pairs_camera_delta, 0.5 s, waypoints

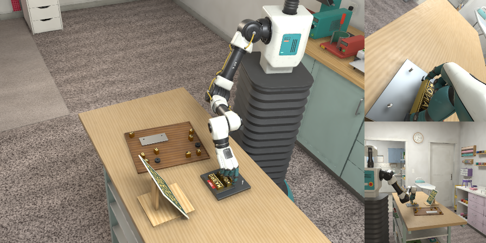R 191 224 1615, -7 76 65, 46 60 -65, 52, tips 16 1 125, 16 91 125, 6 45 63, -10 43 56, -22 41 51. Base. Camera 1204, 4 -79 -61

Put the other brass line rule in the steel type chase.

position x=-4 y=+2 z=+5 rotation rx=-3.5 ry=+0.9 rz=-1.4 grip=-15 thumb thumb_x=+1 thumb_y=+35 thumb_z=-3 index index_x=+3 index_y=-34 index_z=-4 middle middle_x=+0 middle_y=+0 middle_z=+0 ring ring_x=+0 ring_y=-1 ring_z=+0 little little_x=+1 little_y=-1 little_z=+1 | base forward=+0 left=+0 turn_left=+0.0
